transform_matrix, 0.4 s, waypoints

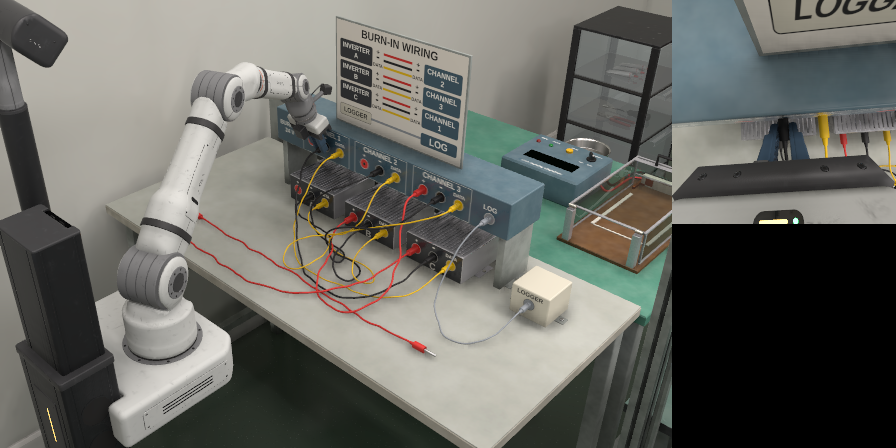R 770 229 197, 43 0 -90, -1 -100 -1, 14. Camera -623 -1156 1173, 61 59 -53, 69 -73 -1
matrix: 0.901 -0.014 0.434 0.770 -0.017 -1.000 0.003 0.229 0.434 -0.010 -0.901 0.197; gripper: 0.014

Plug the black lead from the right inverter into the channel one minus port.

matrix: 0.901 -0.016 0.435 0.770 -0.018 -1.000 0.001 0.229 0.434 -0.009 -0.901 0.198; gripper: 0.025
